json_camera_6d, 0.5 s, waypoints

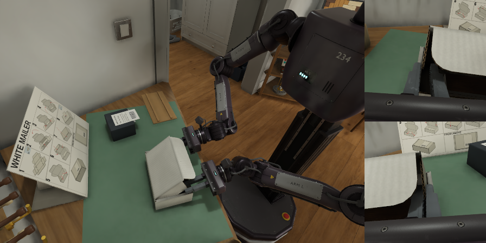R -54 103 835, -95 30 -7, -26 -66 70, 3. L 17 229 711, -94 33 -9, -31 -71 63, 14. Base. Camera 1529, 6 -71 -70
{"right": {"position": [-0.054, 0.103, 0.835], "rotation": [-0.167, -0.686, -0.708, -0.260, -0.662, 0.703], "gripper": 0.003}, "left": {"position": [0.017, 0.229, 0.711], "rotation": [-0.146, -0.622, -0.769, -0.313, -0.709, 0.632], "gripper": 0.014}, "base": [0.000, 0.000, 0.000]}

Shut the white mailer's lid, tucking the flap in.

{"right": {"position": [-0.054, 0.104, 0.836], "rotation": [-0.171, -0.684, -0.709, -0.265, -0.661, 0.702], "gripper": 0.004}, "left": {"position": [0.074, 0.177, 0.708], "rotation": [-0.251, -0.693, -0.676, -0.135, -0.666, 0.734], "gripper": 0.042}, "base": [0.000, 0.000, 0.000]}
